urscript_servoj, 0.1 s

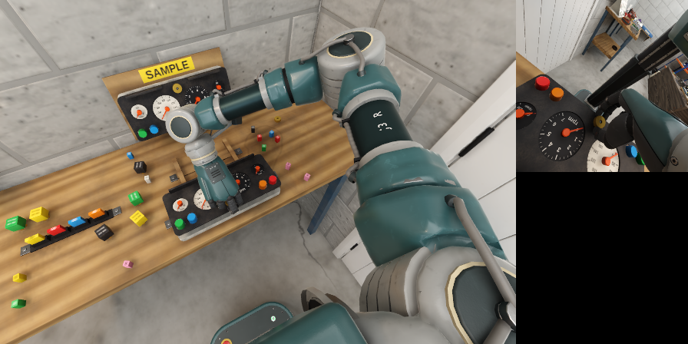R joints 92 30 -113 97 119 -89 -128, 400 -84 64, 0 0 -100, -99 -15 0, 18, tips 15 31 124, 24 64 125, 6 64 125, -10 40 62, -21 39 56. Torso joints 730. Base. Camera 119 -33 590, 51 -24 -82, -43 -90 0
servoj([1.5982, 0.5198, -1.9679, 1.6920, 2.0834, -1.5607, -2.2256])
rq_move(206)
set_thumb([0.015, 0.031, 0.124])
set_index([0.024, 0.064, 0.125])
set_middle([0.006, 0.064, 0.125])
set_ring([-0.010, 0.040, 0.062])
set_little([-0.021, 0.039, 0.056])
set_torso([0.730])
set_base([0.000, 0.000, 0.0000])

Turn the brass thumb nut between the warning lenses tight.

servoj([1.5646, 0.6639, -1.9188, 1.7277, 2.1543, -1.3773, -1.9060])
rq_move(246)
set_thumb([0.016, 0.039, 0.122])
set_index([0.023, 0.060, 0.124])
set_middle([0.006, 0.059, 0.124])
set_ring([-0.010, 0.040, 0.059])
set_little([-0.021, 0.040, 0.054])
set_base([0.000, 0.000, -0.0003])
